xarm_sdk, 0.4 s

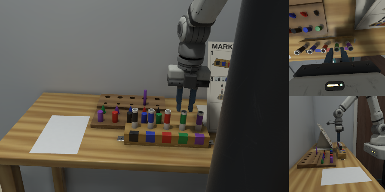R 485 58 115, -1 0 -100, -6 -100 0, 23. Base. Camera -177 219 463, 90 -6 -43, -4 -100 4
arm.set_servo_cartesian([485.0, 58.1, 115.5, 179.8, 0.5, -3.4])
arm.set_gripper_position(180)
base.move(0.0, 0.0, 0.0)

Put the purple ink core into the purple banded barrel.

arm.set_servo_cartesian([533.7, 85.5, 132.9, 179.8, 0.4, -3.4])
